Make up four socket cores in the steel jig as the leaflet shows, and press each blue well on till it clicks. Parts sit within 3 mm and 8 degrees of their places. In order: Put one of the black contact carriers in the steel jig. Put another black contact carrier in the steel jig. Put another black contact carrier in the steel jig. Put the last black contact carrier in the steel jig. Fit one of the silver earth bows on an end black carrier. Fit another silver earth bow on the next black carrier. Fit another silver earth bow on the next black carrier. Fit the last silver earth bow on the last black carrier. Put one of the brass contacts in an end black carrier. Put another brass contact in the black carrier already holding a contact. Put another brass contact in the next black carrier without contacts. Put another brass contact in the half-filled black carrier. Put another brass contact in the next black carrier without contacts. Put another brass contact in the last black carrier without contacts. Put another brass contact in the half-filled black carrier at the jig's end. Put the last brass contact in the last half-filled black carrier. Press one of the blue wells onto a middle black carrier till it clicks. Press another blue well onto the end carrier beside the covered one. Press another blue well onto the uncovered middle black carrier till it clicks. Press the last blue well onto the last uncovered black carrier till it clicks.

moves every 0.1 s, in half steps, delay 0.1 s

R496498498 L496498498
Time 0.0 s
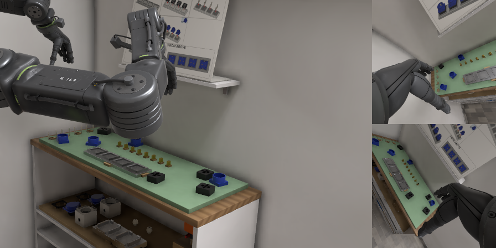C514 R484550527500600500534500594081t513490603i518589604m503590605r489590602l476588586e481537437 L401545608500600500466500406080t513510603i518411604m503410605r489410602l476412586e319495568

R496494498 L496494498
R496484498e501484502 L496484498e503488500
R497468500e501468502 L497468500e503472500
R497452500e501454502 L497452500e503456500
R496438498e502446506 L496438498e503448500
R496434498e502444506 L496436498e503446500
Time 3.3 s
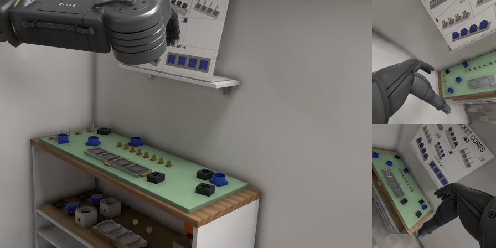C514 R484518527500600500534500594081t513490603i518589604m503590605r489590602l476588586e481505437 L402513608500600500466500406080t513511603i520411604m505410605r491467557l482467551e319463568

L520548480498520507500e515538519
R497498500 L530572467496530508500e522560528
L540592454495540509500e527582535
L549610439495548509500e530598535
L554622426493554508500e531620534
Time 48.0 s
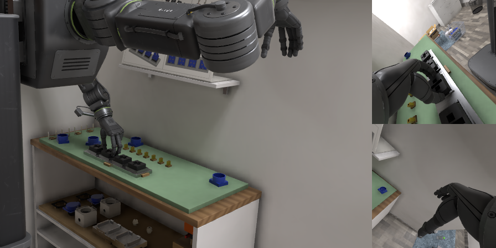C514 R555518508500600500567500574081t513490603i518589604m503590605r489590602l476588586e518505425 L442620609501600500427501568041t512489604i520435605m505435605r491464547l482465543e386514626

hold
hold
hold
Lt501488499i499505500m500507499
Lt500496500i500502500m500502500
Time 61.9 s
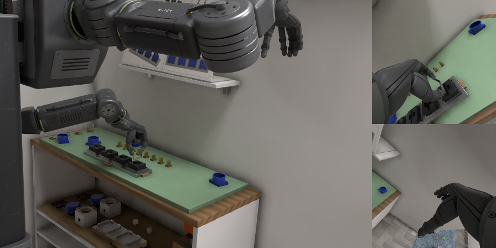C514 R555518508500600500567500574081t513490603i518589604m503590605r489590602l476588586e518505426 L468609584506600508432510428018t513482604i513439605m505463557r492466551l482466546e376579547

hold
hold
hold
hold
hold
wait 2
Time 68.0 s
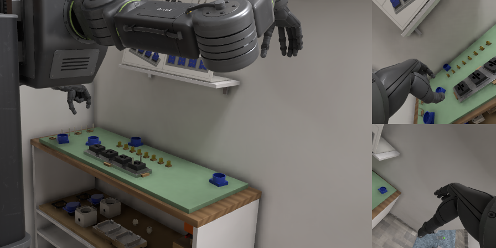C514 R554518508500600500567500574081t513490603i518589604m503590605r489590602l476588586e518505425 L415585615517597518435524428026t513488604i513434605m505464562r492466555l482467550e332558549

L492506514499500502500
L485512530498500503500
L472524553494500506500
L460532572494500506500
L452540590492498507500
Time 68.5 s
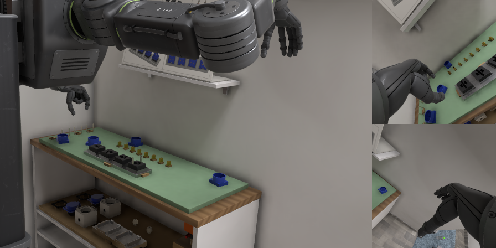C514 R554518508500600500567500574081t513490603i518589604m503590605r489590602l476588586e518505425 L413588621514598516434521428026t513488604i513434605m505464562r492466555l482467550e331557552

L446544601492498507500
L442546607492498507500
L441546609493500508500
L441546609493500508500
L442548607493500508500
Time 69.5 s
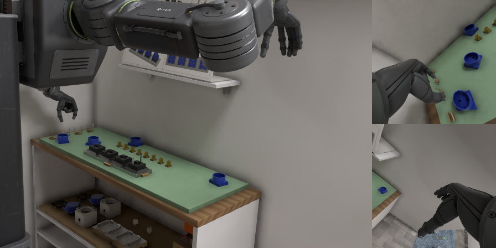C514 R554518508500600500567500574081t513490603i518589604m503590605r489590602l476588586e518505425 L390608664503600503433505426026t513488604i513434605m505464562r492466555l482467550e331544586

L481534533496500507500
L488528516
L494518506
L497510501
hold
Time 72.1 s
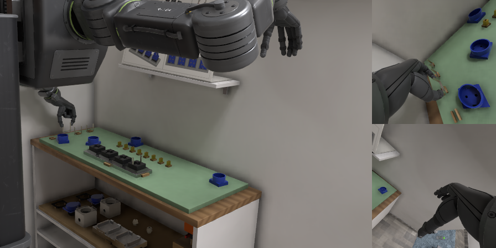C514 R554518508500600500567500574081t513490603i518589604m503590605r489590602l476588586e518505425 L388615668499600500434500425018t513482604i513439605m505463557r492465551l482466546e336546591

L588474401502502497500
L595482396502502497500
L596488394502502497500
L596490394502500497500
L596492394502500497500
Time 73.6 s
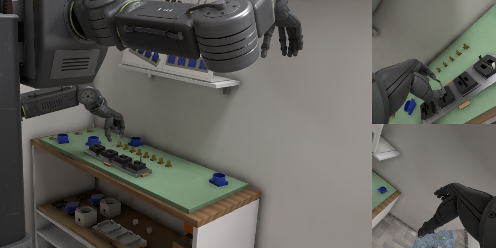C514 R555518508500600500567500574081t513490603i518589604m503590605r489590602l476588586e518505426 L448605604505600506433508426018t513482604i513439605m505463557r492465551l482466546e360575558

L527522465
L512520484
L503516495
L498510499
hold
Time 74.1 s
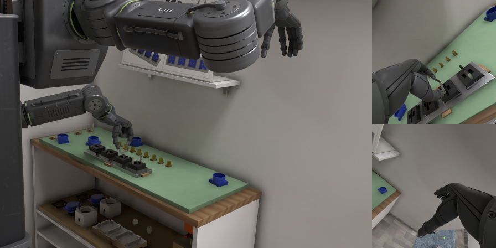C514 R555518508500600500567500574081t513490603i518589604m503590605r489590602l476588586e518505426 L455609596506600507433510426018t513482604i513439605m505463557r492465551l482466546e365577552

L497502498
hold
hold
L497500501
hold
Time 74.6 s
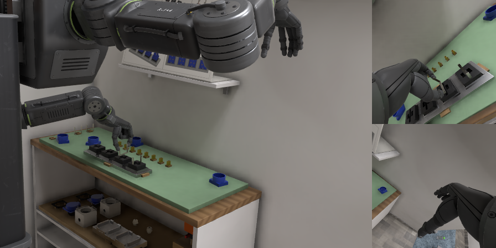C514 R555518508500600500567500574081t513490603i518589604m503590605r489590602l476588586e518505425 L455610596507600507433510426018t513482604i513439605m505463557r492465551l482466546e365577552

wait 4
L497504501499498502500
L497510501497496505500
L497512501
L497512501
L496510500497500501500
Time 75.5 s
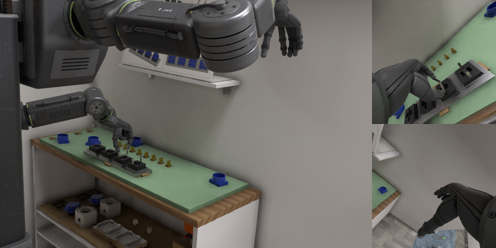C514 R555518508500600500567500574081t513490603i518589604m503590605r489590602l476588586e518505425 L455611596504600506434507425018t513482604i513439605m505463557r492465551l482466546e366577552

L496508500495500504500
L497506501491500508500
L502506504486500513500
hold
L501502503
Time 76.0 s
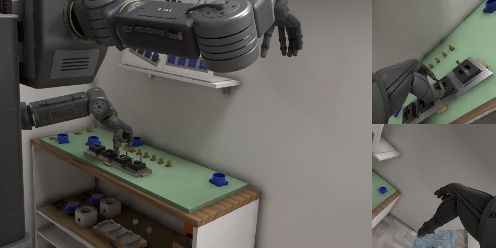C514 R554518508500600500567500574081t513490603i518589604m503590605r489590602l476588586e518505425 L455613596499600500434500425018t513482604i513439605m505463557r492465551l482466546e368577553

hold
L497498501499500502500
hold
hold
hold
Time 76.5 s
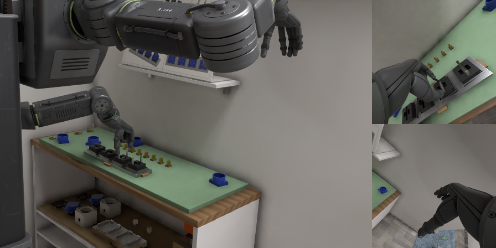C514 R554518508500600500567500574081t513490603i518589604m503590605r489590602l476588586e518505425 L455613597497600498434497425018t513482604i513439605m505463557r492465551l482466546e370578555

L497506501
L496510500t501496500i500504500
L496510500t500499500i500501500
Lt500501500i500499500
Lt500501500i500499500
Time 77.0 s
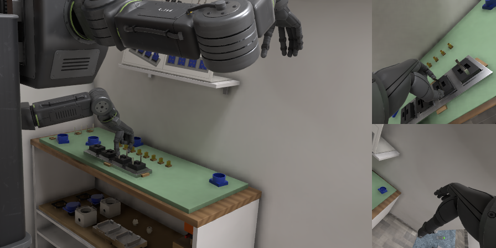C514 R555518508500600500567500574081t513490603i518589604m503590605r489590602l476588586e518505425 L455615597497600498434497425019t513483605i512438605m505463557r492465551l482466546e370578555

Lt500502500i500498500
Lt500503500i500497500
Li500497500
Lt500503500m500500502r500500502l500500501
Lm500500504r500501503
Li500499500m500500504r500501504
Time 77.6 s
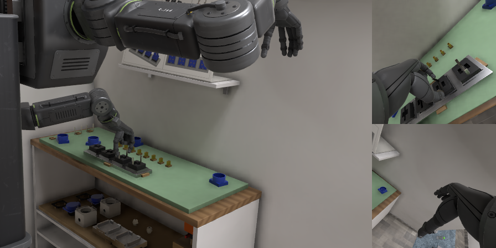C514 R555518508500600500567500574081t513490603i518589604m503590605r489590602l476588586e518505425 L455615597497600498434497425024t513486605i512435605m505464557r492465551l482466546e370578555

Lt500501500m500500503l500500501
L498498499l501501503
L498496499m500500501r500500501
L497490501
L497486501
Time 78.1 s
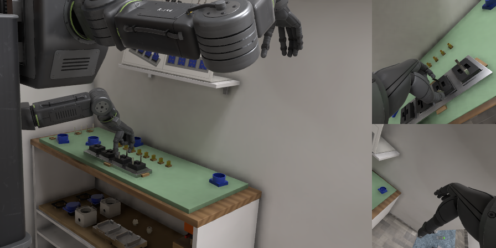C514 R555518508500600500567500574081t513490603i518589604m503590605r489590602l476588586e518505425 L455615597497600498434497425026t513488605i512434605m505464562r492467555l482467549e370578555

L497478501
L495472501
L489464510
L480462523
L465466549501500498500
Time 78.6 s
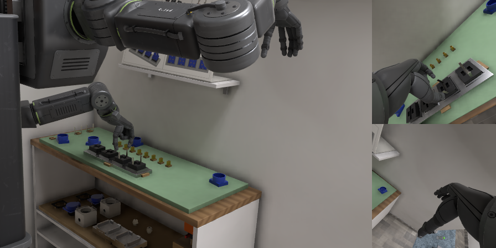C514 R555518508500600500567500574081t513490603i518589604m503590605r489590602l476588586e518505425 L455610597497600498434497425026t513488605i512434605m505464562r492467555l482467550e370578555

L446476573
L434486593
L425494605
L420500609
L419504610501500498500
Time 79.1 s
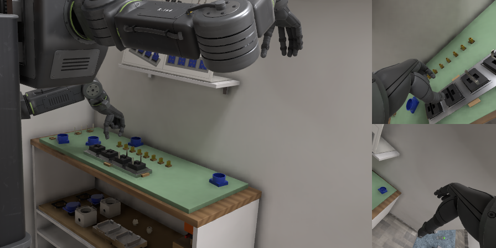C514 R554518508500600500567500574081t513490603i518589604m503590605r489590602l476588586e518505425 L443606614498600499434497425026t513488605i512434605m505464562r492467555l482467550e362575564

L420504609
L420504609
L420504609
L419506610
L419506610503500499500
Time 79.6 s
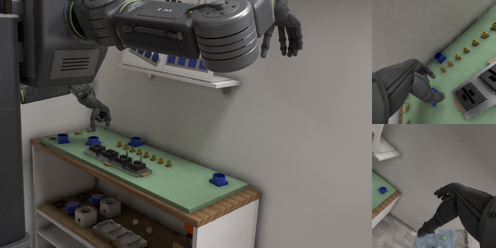C514 R554518508500600500567500574081t513490603i518589604m503590605r489590602l476588586e518505425 L426607638498600498433498425026t513488605i512434605m505464562r492467555l482467550e352567575

L420506609
L420504609
L420504609
L421504607
L424506602
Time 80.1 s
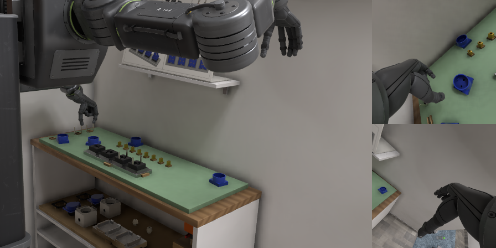C514 R554518508500600500567500574081t513490603i518589604m503590605r489590602l476588586e518505425 L410609661499600499433498426026t513488605i512434605m505464562r492467555l482467550e348559586

L433510591
L444514576503500499500
L458518556
L472522537
L484520519
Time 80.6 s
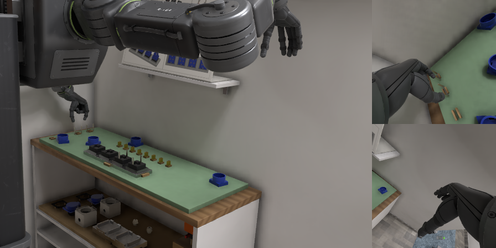C514 R554518508500600500567500574081t513490603i518589604m503590605r489590602l476588586e518505425 L398611679500600500433499426026t513488605i512434605m505464562r492467555l482467550e350554596

L494516506
hold
L498504499500500500500
hold
hold
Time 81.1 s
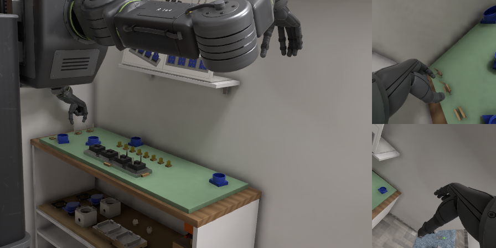C514 R554518508500600500567500574081t513490603i518589604m503590605r489590602l476588586e518505425 L396614680499600500433500426026t513488605i512434605m505464562r492467555l482467550e353554597

hold
L499510497
L499522497
L499530497
L499530497t500497500i500503500
L499522497t500495500i500505500
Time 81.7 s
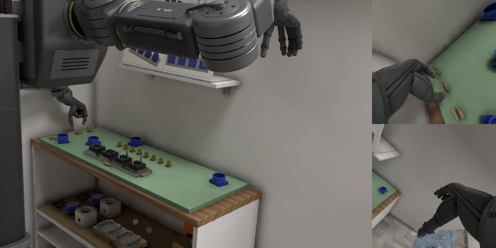C514 R554518508500600500567500574081t513490603i518589604m503590605r489590602l476588586e518505425 L396617680500600500433499426026t513488605i512434605m505464562r492467555l482467550e354555597

L498514499t500499500i500501500
L498506499t500494499i501505499m500500499r500500499l500500499
Lt500498500i500502500m500500501r499500500l500500501
Lt500497500i500503500m500499500l500500501
Lt500496500i500504500m500500498r500499498l500500499
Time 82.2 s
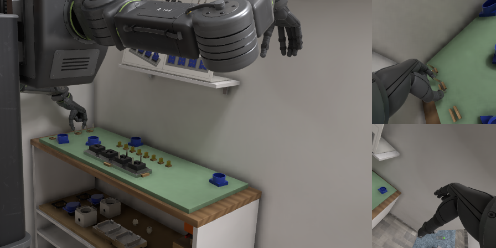C514 R554518508500600500567500574081t513490603i518589604m503590605r489590602l476588586e518505425 L397621680499600500433499426019t513483604i513438605m505464562r492467555l482467549e356556597

Lt500495499i500505499r500500497
Lt500494499i500506499m500500497
L498492499m500500497r500500498l500500498
L498478499r500499498
L502462492m500500498l500500498
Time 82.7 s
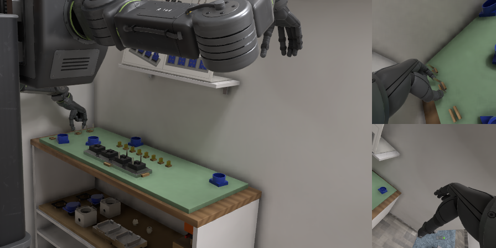C514 R554518508500600500567500574081t513490603i518589604m503590605r489590602l476588586e518505425 L397620680499600500433499426019t513483604i512439605m505463559r492466552l482467548e356556597

L509452480501500498500i501505500l500499499
L523450456502500497500t500496500i501504500
L541454429502500497500
L555462405502500497500t500497499i501503499m500500501
L566472390502500497500t500497499r500500501
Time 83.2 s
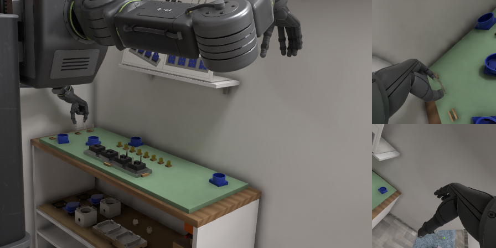C514 R554518508500600500567500574081t513490603i518589604m503590605r489590602l476588586e518505425 L400612674500600501433501425019t512483605i512439605m505463557r492465551l482466546e349555593

L571482382502500497500t500498500i500502500m500500502l501501501e485534434
L575488379502500497500t500497500i500503500r500500502
L575490379502500497500t500495499i500505499r500500501
L572492380502500497500m500500499r500500499
L572492380502500497500i500504499m500500499r500500499
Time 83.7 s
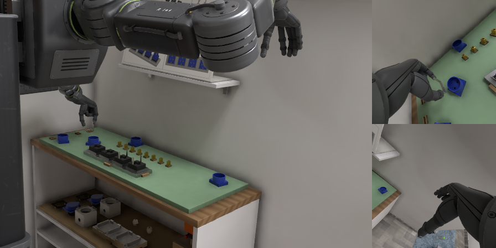C514 R554518508500600500567500574081t513490603i518589604m503590605r489590602l476588586e518505425 L415607651502600503434504425019t512483605i513439605m505463559r492466552l482467547e346562580

L572492380502500497500t500496500
L571492382502500497500t501494500i501505500
L570492384502500497500t501494499l500499499
L566494390502500497500m500500499r500500499
L560498401502500497500t500496499i500505499
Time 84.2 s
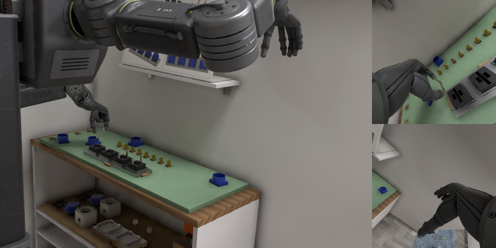C514 R554518508500600500567500574081t513490603i518589604m503590605r489590602l476588586e518505426 L431606626504600506434507425018t513482605i513439605m505463558r492466552l482467547e351570565

L549506420502500497500t500497500i500504499m500500501
L534516441502500497500t500498500r500500501l500500501
L519520463i501503500m500500502l500501501
L508518482i500502500r500500502l500501502
L501514494t500498500m500500502
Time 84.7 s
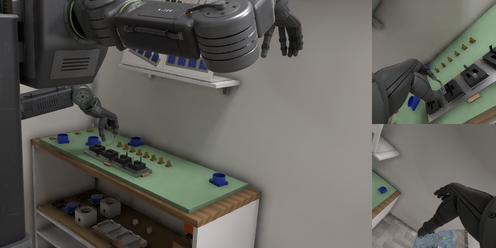C514 R555518508500600500567500574081t513490603i518589604m503590605r489590602l476588586e518505426 L441607610506600507434509425019t513483605i513439605m505463558r492466552l482466547e357574553

L498512499r500500502
hold
hold
hold
Lm500500501l500500501
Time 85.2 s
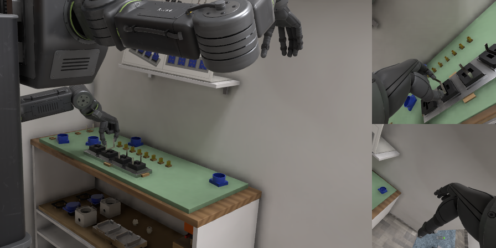C514 R555518508500600500567500574081t513490603i518589604m503590605r489590602l476588586e518505425 L442610609506600507434510425019t512483605i512439606m506463560r492466554l482467548e358574552

hold
Li501502500
hold
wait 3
L497506501
L496512502
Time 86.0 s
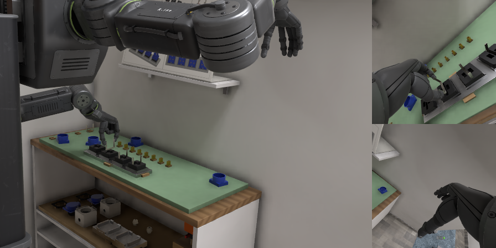C514 R555518508500600500567500574081t513490603i518589604m503590605r489590602l476588586e518505425 L441610609506600507434510425019t512483605i513439606m506464561r492466554l482467549e358574552

L496514502
L497514501
L497510498499500502500
L497506498496500502500
L499506502491500508500
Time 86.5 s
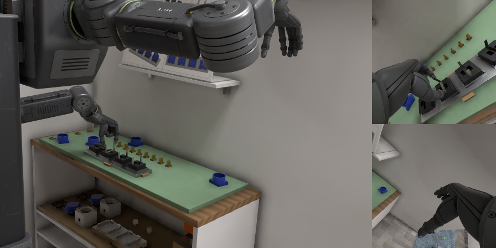C514 R555518508500600500567500574081t513490603i518589604m503590605r489590602l476588586e518505425 L441613609506600507434509425019t512483605i513439606m506464561r492466554l482467549e358574552

L501506505487500511500
L501504505489500510500
hold
hold
hold
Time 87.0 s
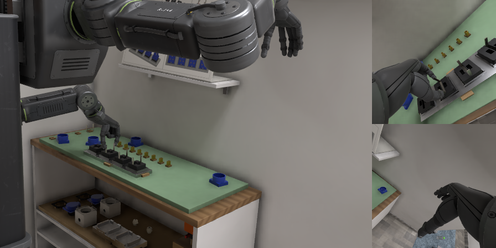C514 R555518508500600500567500574081t513490603i518589604m503590605r489590602l476588586e518505425 L442614609500600501434500425019t512483605i513439606m506464561r492466554l482467549e361575555

L498506499
L498510499i500501500
L497510501t500499500
Lt500501500i500499500
Lt500502500i500499500
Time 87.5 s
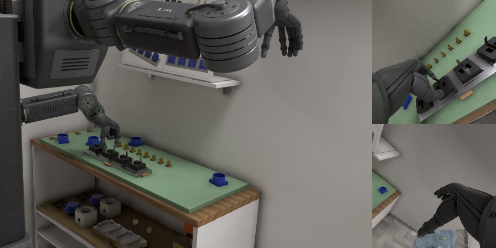C514 R555518508500600500567500574081t513490603i518589604m503590605r489590602l476588586e518505425 L442615609500600501434500425020t512483605i513438606m506464561r492466554l482467549e361575555

Lt500502500i500498500
Lt500503500i500497500
Lt500504500i500495500
Lm500500501r500500501
Lt500502500i499498500
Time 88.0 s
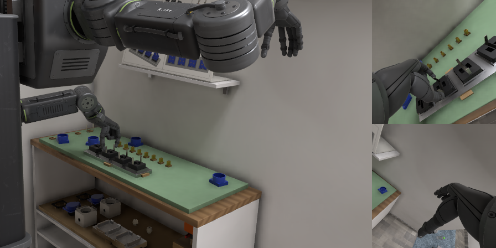C514 R555518508500600500567500574081t513490603i518589604m503590605r489590602l476588586e518505425 L442615609500600501434500425025t512487605i513435606m506463561r492466554l482467549e361575555

Ll501500501
L498498499
hold
L498496499t500499500
L497492501
L497486501
L497478501
L497472501
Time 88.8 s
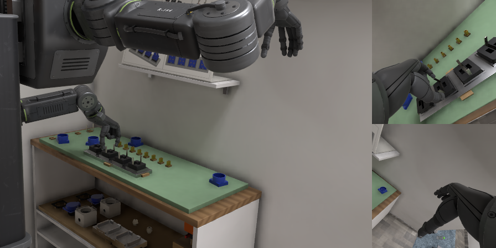C514 R555518508500600500567500574081t513490603i518589604m503590605r489590602l476588586e518505425 L442614609500600501434500425027t512488605i512433606m506464562r492466555l482467550e361575555

L491464511
L485462526
L473466554
L463476580498502499500
L454488603
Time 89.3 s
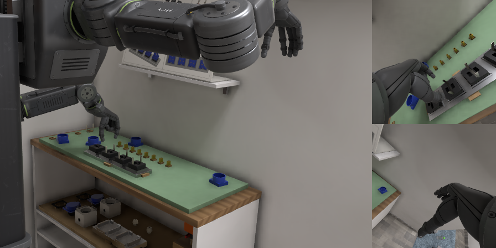C514 R555518508500600500567500574081t513490603i518589604m503590605r489590602l476588586e518505425 L440607613500600501434500425027t512488605i512433606m506464562r492466555l482467550e360575559

L449496616
L446502621500500500500
L443504622
L444504620
L444504620
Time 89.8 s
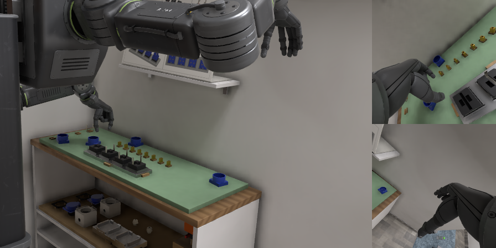C514 R554518508500600500567500574081t513490603i518589604m503590605r489590602l476588586e518505425 L431606634500600499433499426027t512488605i512433606m506464562r492466555l482467550e356570574

L446504621
L446506621
L446506621
L445506618
L446506617
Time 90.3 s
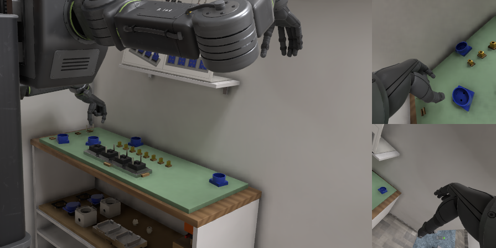C514 R554518508500600500567500574081t513490603i518589604m503590605r489590602l476588586e518505425 L419608662500600499433499426027t512488605i512433606m506463562r492466555l482467550e356563588

L449506611
L454510598
L461514584
L471520562
L481524540
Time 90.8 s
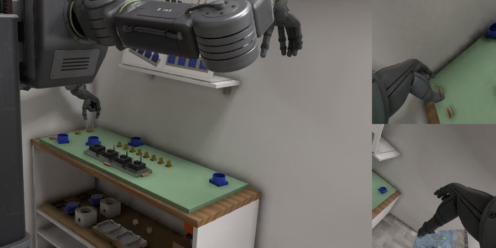C514 R554518508500600500567500574081t513490603i518589604m503590605r489590602l476588586e518505425 L409610685500600499433500426027t512488605i512433606m506463562r492466555l482467550e364555602

L491522520
L495516509502502501500
hold
L499504497
hold
